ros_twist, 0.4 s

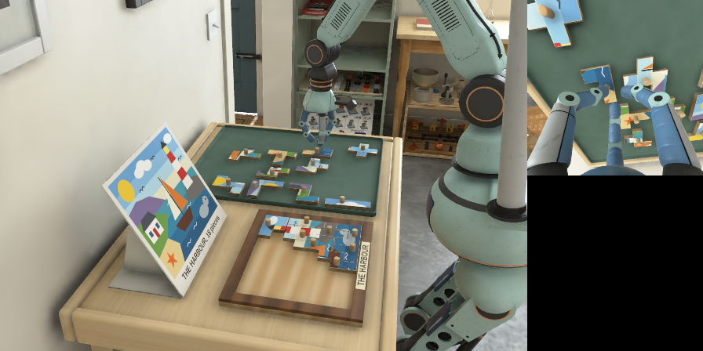R 408 -95 69, 0 1 -100, 54 84 1, 22, tips 0 -19 147, 16 9 146, -16 9 146. Base. Camera 8 1284 729, 33 -81 -48, -93 -38 -1

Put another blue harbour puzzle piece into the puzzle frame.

twist: {linear: {x: 0.013, y: -0.033, z: -0.032}, angular: {x: 0.00, y: 0.00, z: -0.07}}
gripper: {position: 0.021}
thumb: {thumb_x: 0.000, thumb_y: 0.000, thumb_z: 0.000}
index: {index_x: 0.000, index_y: 0.000, index_z: 0.000}
middle: {middle_x: 0.000, middle_y: 0.000, middle_z: 0.000}
cmd_vel: {linear: {x: 0.000, y: 0.000}, angular: {z: 0.000}}
